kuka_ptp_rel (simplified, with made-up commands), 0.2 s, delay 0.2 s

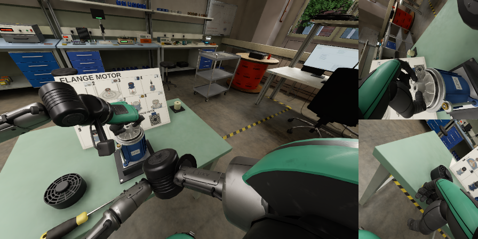R joints 63 -13 -96 103 20 -111 94, 266 195 29, 2 -9 -100, 99 16 1, 48, tips 15 15 124, 21 78 125, 4 78 125, -13 79 121, -27 81 109. L joints 89 27 -78 110 61 -60 0, 481 -86 183, 40 3 -92, -20 98 -5, 13, tips 16 -29 105, 17 -69 108, 7 -45 63, -10 -43 56, -22 -42 51. Torso joints 230. Base. Head -33 32. Camera 137 -50 492, 62 -47 -63, -55 -83 8

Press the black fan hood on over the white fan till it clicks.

R: PTP_REL {A1 0.06, A2 -0.09, A3 0.08, A4 -0.07, A5 0.04, A6 -0.06, A7 -0.07}
R: GRIP(48.2)
L: PTP_REL {A1 1.91, A2 3.79, A3 1.07, A4 1.65, A5 5.58, A6 0.06, A7 -4.55}
L: GRIP(28.8)
L: SET_thumb({thumb_x -0.1, thumb_y 2.5, thumb_z 0.4})
L: SET_index({index_x 0.0, index_y -2.1, index_z 0.1})
L: SET_middle({middle_x 0.0, middle_y -0.3, middle_z 3.8})
L: SET_ring({ring_x 0.1, ring_y 2.1, ring_z 3.7})
L: SET_little({little_x 0.5, little_y 1.0, little_z 2.1})
